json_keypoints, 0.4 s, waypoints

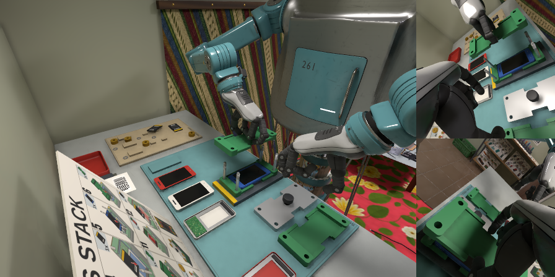R 381 -27 135, 0 -1 -100, -1 100 -1, 28, tips 16 18 107, 16 77 108, 6 45 63. L 414 171 151, 0 0 -100, -33 94 0, 40, tips 15 -9 116, 15 -84 117, 6 -43 74. Base. Camera 752 322 443, -49 -70 -52, -82 57 0
{"right": {"points": [381.2, -26.1, 255.0, 381.0, -50.8, 135.1, 380.8, -3.0, 134.8], "thumb": [16.5, 18.0, 107.4], "index": [16.0, 76.8, 108.0], "middle": [6.3, 44.8, 63.3]}, "left": {"points": [414.6, 171.0, 271.2, 404.5, 199.3, 151.2, 424.4, 143.0, 151.2], "thumb": [15.2, -9.1, 116.1], "index": [15.0, -84.4, 116.9], "middle": [6.3, -43.4, 74.0]}, "base": [0.0, 0.0, 0.000]}

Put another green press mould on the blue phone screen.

{"right": {"points": [382.0, 1.0, 227.8, 381.6, -14.9, 107.7, 381.9, 17.8, 107.8], "thumb": [16.6, 29.0, 104.2], "index": [17.9, 63.9, 104.0], "middle": [6.3, 44.8, 63.2]}, "left": {"points": [414.5, 171.1, 271.2, 404.5, 199.2, 151.2, 424.4, 142.9, 151.2], "thumb": [14.7, -9.5, 115.9], "index": [15.5, -83.7, 117.3], "middle": [6.3, -43.7, 73.8]}}
